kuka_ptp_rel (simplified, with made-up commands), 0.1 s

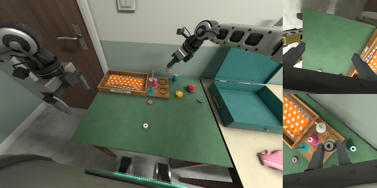R joints 97 27 -102 69 -74 56 -14, 610 -84 941, 28 38 -88, 80 -60 0, 28. L joints 81 84 -73 134 -81 92 -39, 301 287 950, 0 -10 -99, 100 1 0, 110. Torso joints 371. Base. Head 9 50. Camera 116 12 1239, 64 10 -76, 15 -99 0

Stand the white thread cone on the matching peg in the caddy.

R: PTP_REL {A1 -0.43, A2 -3.90, A3 0.33, A4 -3.56, A5 -0.02, A6 0.22, A7 0.50}
R: GRIP(23.7)
